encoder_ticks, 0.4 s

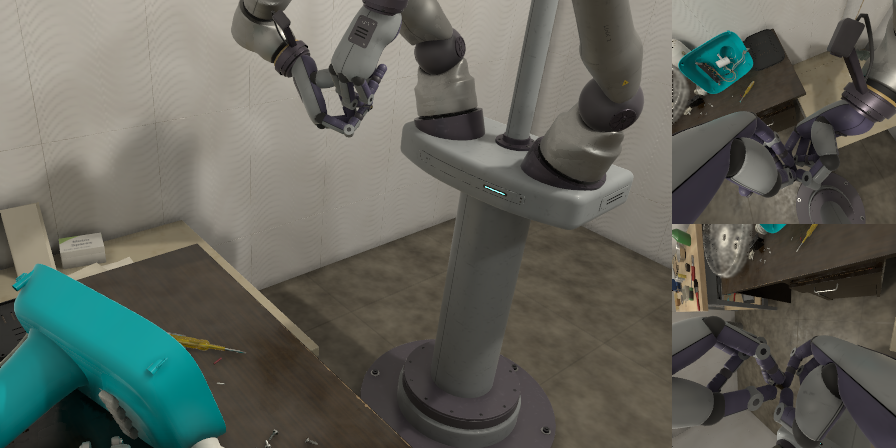R joints -14 45 73 39 76 34, 461 38 1000, -68 74 -4, 40 33 -85, 0, tips 17 42 113, 24 57 114, 5 32 80, -11 28 71. L joints -30 35 77 -12 70 43, 488 38 1026, -53 -24 -82, -83 -5 55, 0, tips 17 -43 136, 23 -61 138, 5 -57 137, -11 -29 79. Camera 1171 747 1340, -58 -65 -49, -76 65 5
1892,2563,2884,2487,2916,2432,0,17,42,113,24,57,114,5,32,80,-11,28,71,1712,2441,2922,1908,2850,2538,0,17,-43,136,23,-61,138,5,-57,137,-11,-29,79

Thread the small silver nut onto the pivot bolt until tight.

1892,2563,2884,2487,2916,2432,0,18,46,110,24,55,114,5,32,79,-11,28,71,1751,2423,2931,2016,2790,2308,0,17,-49,134,23,-57,137,5,-54,136,-11,-28,73
